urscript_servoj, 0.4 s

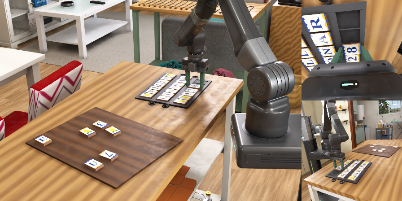R joints 55 52 84 1 46 -124, 300 -456 24, -1 5 -100, -93 38 3, 55. Torso joints 456. Camera 353 1395 834, 7 -90 -43, -100 -7 -2
servoj([0.9667, 0.9017, 1.4713, 0.0232, 0.8109, -2.1669])
rq_move(129)
set_torso([0.456])

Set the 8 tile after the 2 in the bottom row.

servoj([0.9591, 0.8997, 1.5062, -0.0034, 0.7373, -2.1390])
rq_move(159)
